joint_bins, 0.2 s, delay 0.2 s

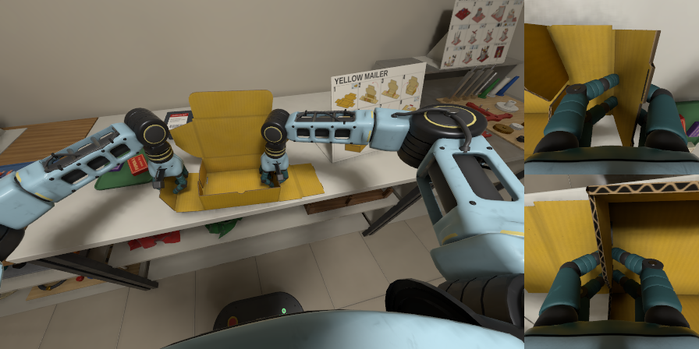R joints 94 33 -104 94 92 -78 -27, 489 -118 20, 0 0 -100, 4 100 0, 0, tips 19 -7 130, 19 5 130, -19 6 130, -19 -6 131. L joints 77 42 -77 96 78 -98 -39, 496 193 51, 0 7 -100, 2 100 7, 0, tips 19 16 129, 19 3 127, -19 3 128, -19 16 129. Torso joints 608. Base. Head -10 50. Camera 128 -13 503, 63 -12 -77, -18 -98 0

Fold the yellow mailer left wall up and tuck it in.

128 128 128 128 128 128 128 0 128 128 129 128 128 128 128 128 128 128 128 127 137 122 122 126 133 124 133 0 128 128 128 128 128 128 128 128 128 128 128 128 127 128 128 128 128 128
